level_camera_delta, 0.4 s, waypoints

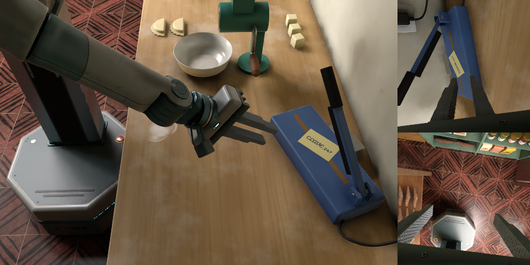R -613 428 317, 0 100 0, -100 0 -2, 128. L 133 624 509, 76 61 21, -59 79 -16, 26. Camera 753, -1 77 64, 100 2 0

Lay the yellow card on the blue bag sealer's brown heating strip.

R500500500500500500500 L469470492500499500500
